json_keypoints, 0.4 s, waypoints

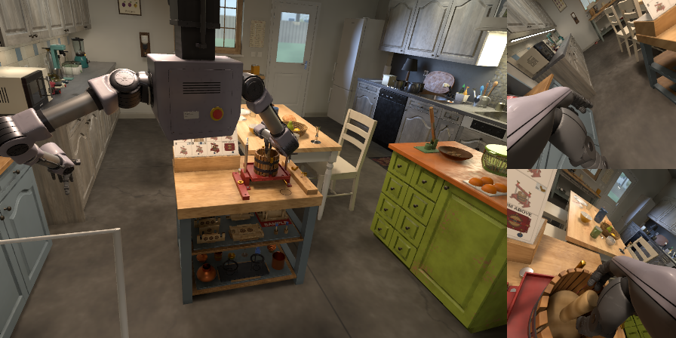R 460 -572 958, 1 -1 -100, 78 -63 1, 55, tips 15 12 124, 24 82 125, 5 83 125, -11 40 66, -27 38 59. L 331 482 951, 0 0 -100, -100 0 0, 96, tips 15 12 123, 26 -105 124, 5 -106 125, -16 -106 122, -40 -102 103. Base. Camera -1047 279 1653, 80 -41 -43, -42 -90 7
{"right": {"points": [459.2, -571.0, 1078.3, 430.8, -548.0, 958.0, 488.9, -595.2, 958.6], "thumb": [14.8, 12.3, 124.0], "index": [23.7, 81.7, 125.2], "middle": [5.0, 82.6, 125.1], "ring": [-11.3, 40.5, 65.6], "little": [-27.0, 37.6, 58.9]}, "left": {"points": [331.2, 482.5, 1070.6, 273.2, 482.5, 950.6, 389.2, 482.4, 950.6], "thumb": [15.0, 12.0, 123.1], "index": [25.9, -105.4, 124.4], "middle": [5.0, -106.2, 125.3], "ring": [-16.1, -106.3, 121.7], "little": [-39.7, -102.0, 103.2]}, "base": [0.0, 0.0, 0.000]}

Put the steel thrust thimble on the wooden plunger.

{"right": {"points": [459.1, -565.4, 1123.4, 412.8, -543.0, 1008.1, 480.1, -582.6, 1000.2], "thumb": [14.8, 10.0, 124.0], "index": [23.4, 83.6, 125.1], "middle": [5.0, 84.4, 125.2], "ring": [-11.5, 40.4, 65.2], "little": [-27.1, 37.6, 59.0]}, "left": {"points": [331.1, 482.6, 1070.4, 273.1, 482.5, 950.4, 389.1, 482.4, 950.4]}, "base": [0.0, -0.1, 0.000]}
